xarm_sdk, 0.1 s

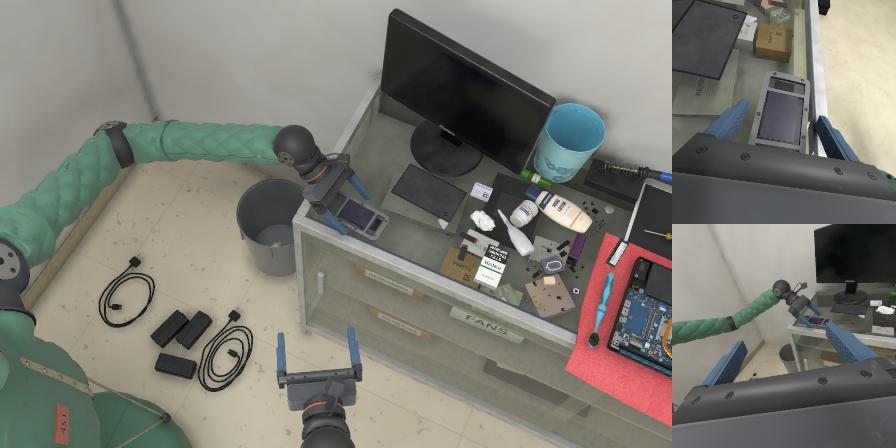R 612 -61 983, 23 95 -19, 97 -24 -1, 110. L 806 255 776, 46 -58 -67, -78 -62 0, 94. Camera 492 -436 2156, 17 43 -88, 94 -33 2
right.set_servo_cartesian([611.7, -60.6, 983.0, -177.4, -79.0, 73.8])
right.set_gripper_position(850)
left.set_servo_cartesian([805.6, 255.5, 775.6, 179.7, -47.8, -51.2])
left.set_gripper_position(726)

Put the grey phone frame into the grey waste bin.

right.set_servo_cartesian([611.7, -60.4, 983.0, -177.5, -79.0, 73.8])
left.set_servo_cartesian([806.1, 255.2, 774.9, 179.7, -47.8, -51.1])
left.set_gripper_position(417)
